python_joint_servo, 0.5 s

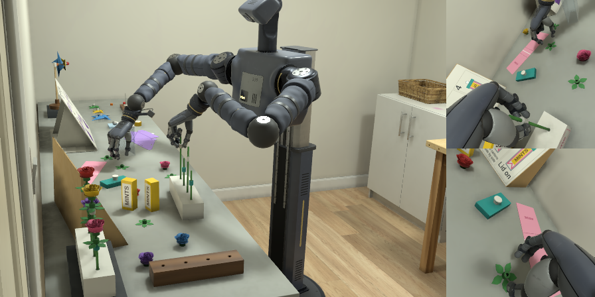R joints 52 85 -78 110 68 -30 15, 464 -393 57, 0 0 -100, 94 33 0, 41, tips 15 19 125, 24 74 126, 6 74 125, -10 40 66, -21 39 59. L joints 71 28 -76 126 54 -78 43, 404 -27 187, 0 2 -100, -63 78 2, 7, tips 15 -35 125, 24 -56 125, 6 -59 125, -10 -41 64, -21 -39 58. Torso joints 706. Base. Camera 1362 1549 732, -56 -77 -29, -81 58 2
right.servo_j([0.904, 1.487, -1.368, 1.920, 1.181, -0.522, 0.254])
right.gripper.move(0.041)
right.move_thumb(0.015, 0.019, 0.125)
right.move_index(0.024, 0.074, 0.126)
right.move_middle(0.006, 0.074, 0.125)
right.move_ring(-0.010, 0.040, 0.066)
right.move_little(-0.021, 0.039, 0.059)
left.servo_j([1.242, 0.486, -1.323, 2.201, 0.948, -1.359, 0.758])
left.gripper.move(0.007)
left.move_thumb(0.015, -0.035, 0.125)
left.move_index(0.024, -0.056, 0.125)
left.move_middle(0.006, -0.059, 0.125)
left.move_ring(-0.010, -0.041, 0.064)
left.move_little(-0.021, -0.039, 0.058)
torso.move(0.706)
base.move(0.000, 0.000, 0.000)

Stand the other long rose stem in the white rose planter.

right.servo_j([0.896, 1.482, -1.372, 1.912, 1.173, -0.511, 0.257])
right.gripper.move(0.030)
right.move_thumb(0.015, 0.025, 0.125)
right.move_index(0.024, 0.068, 0.126)
right.move_middle(0.006, 0.070, 0.125)
left.servo_j([1.235, 0.488, -1.329, 2.201, 0.938, -1.355, 0.758])
left.gripper.move(0.004)
left.move_thumb(0.015, -0.037, 0.125)
left.move_index(0.023, -0.054, 0.125)
left.move_middle(0.006, -0.057, 0.125)
left.move_ring(-0.010, -0.041, 0.063)
left.move_little(-0.021, -0.039, 0.057)
